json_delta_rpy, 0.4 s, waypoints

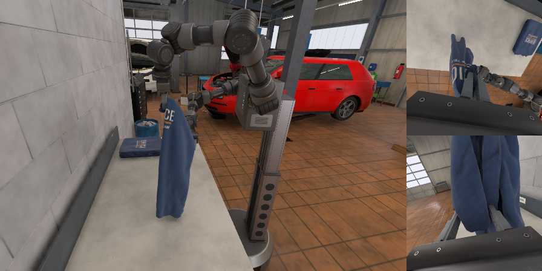R 436 339 379, -4 100 -9, 100 4 0, 64. L 525 382 593, 1 -25 -97, 21 -95 24, 8. Base. Camera 368 1154 805, -1 -91 -40, -100 -1 4

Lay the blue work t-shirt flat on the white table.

{"right": {"position": {"x": 0.1, "y": 0.3, "z": -0.2}, "grip": 0.40}, "left": {"position": {"x": -0.2, "y": -0.4, "z": 0.5}, "rotation": {"roll": 0.0, "pitch": 0.0, "yaw": -0.1}, "grip": 0.04}}
